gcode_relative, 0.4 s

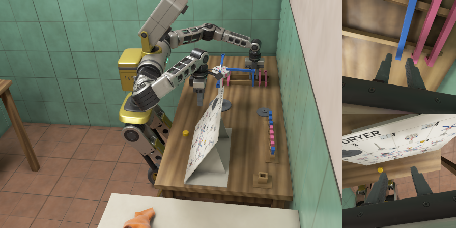R 304 -276 317, 0 0 -100, -3 -100 0, 46. L 566 365 71, 0 0 -100, 100 -5 0, 28. Base. Camera 437 -1565 1165, -17 80 -58, 99 15 -8

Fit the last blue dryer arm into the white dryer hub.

T2 G91 G1 X-0.1 Y-0.3 Z-20.4 A0.0 B0.0 C0.5 S27.9
